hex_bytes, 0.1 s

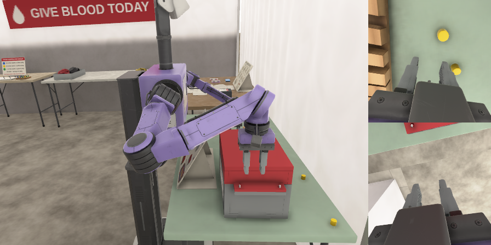R 190 407 647, 0 100 0, 100 0 -8, 36. L 288 673 1474, 0 100 0, -100 0 6, 42. Base. Camera 724, -2 36 93, 100 5 0

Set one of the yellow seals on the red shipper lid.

8008008008008008009ED89E8348378008008008EA800800800
